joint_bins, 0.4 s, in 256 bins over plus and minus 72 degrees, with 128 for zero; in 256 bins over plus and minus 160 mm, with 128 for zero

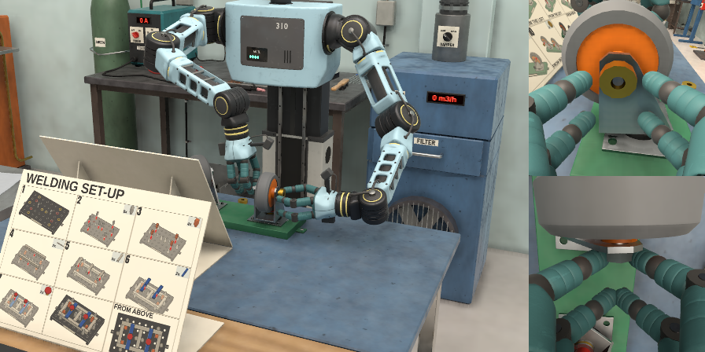R joints 83 3 -105 73 -89 64 -114, 460 86 906, -1 18 -98, 100 8 0, 13, tips 18 -13 130, 19 16 130, -19 4 130, -19 -6 130. L joints 17 36 -26 59 -50 84 162, 452 189 886, 7 -99 -9, -99 -8 8, 36, tips 19 26 131, 19 -26 131, -19 -26 131, -19 26 131. Torso joints 764. Base. Camera 1913 783 1495, -86 -38 -33, -41 91 1

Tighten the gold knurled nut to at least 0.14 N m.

128 128 128 128 128 128 128 0 128 128 128 128 128 128 128 128 128 128 128 128 128 128 128 128 128 128 128 71 128 124 128 128 132 128 128 133 128 128 123 128 128 128 128 128
